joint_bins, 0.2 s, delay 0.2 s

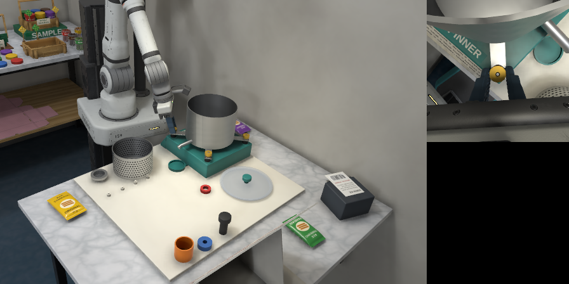R joints -8 0 141 24 32 108, 384 95 107, 13 24 -96, 87 -50 0, 23. Torso joints 416. Base. Camera 1503 -464 872, -70 46 -55, 50 86 9

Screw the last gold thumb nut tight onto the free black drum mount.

125 127 129 124 125 142 43 128 128 128 128
